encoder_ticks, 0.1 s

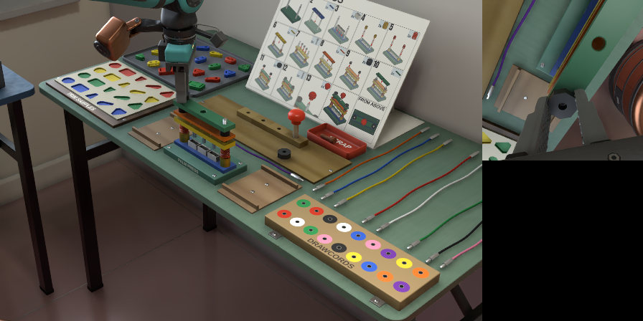R joints -10 4 106 0 70 -126, 673 105 133, 0 0 -100, -70 -71 0, 28. Base. Camera -114 -1031 811, 55 65 -52, 77 -64 1
1937,2095,3252,2046,2844,619,28,0,0,2048

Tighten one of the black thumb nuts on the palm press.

1936,2095,3253,2042,2843,1008,15,0,0,2048
